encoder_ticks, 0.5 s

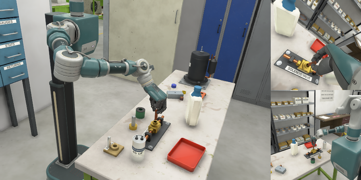R joints 82 45 -95 104 46 -66 75, 594 -116 978, 0 2 -100, 100 -6 0, 6, tips 16 33 124, 23 52 125, 6 56 125, -10 40 58, -21 40 53. Torso joints 765. Base. Camera 854 -996 1525, -36 82 -44, 90 43 7
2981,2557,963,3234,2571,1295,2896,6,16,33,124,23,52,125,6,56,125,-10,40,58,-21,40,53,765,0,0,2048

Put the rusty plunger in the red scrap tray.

2930,2575,1025,3153,2520,1365,3032,0,15,38,122,23,49,124,6,52,123,-10,42,57,-21,41,52,765,0,0,2048
